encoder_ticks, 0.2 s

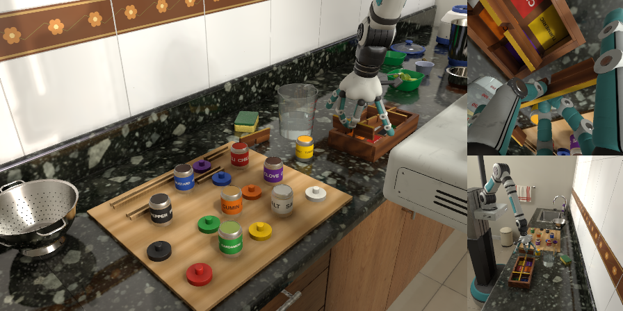R joints 35 40 114 12 17 -138, 489 -275 958, 17 -4 -99, -3 100 -4, 3, tips 0 -10 146, 99 -32 140, 4 8 145, -7 8 147, -89 -29 145. Torso joints 843. Base. Camera -30 664 1463, 63 -60 -50, -70 -71 -3
2441,2506,3345,2190,2240,478,3,0,-10,146,99,-32,140,4,8,145,-7,8,147,-89,-29,145,843,0,0,2048

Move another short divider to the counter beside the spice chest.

2404,2536,3374,2246,2175,456,16,0,16,126,100,-33,140,-10,-13,127,10,-13,128,-89,-29,145,842,0,0,2048
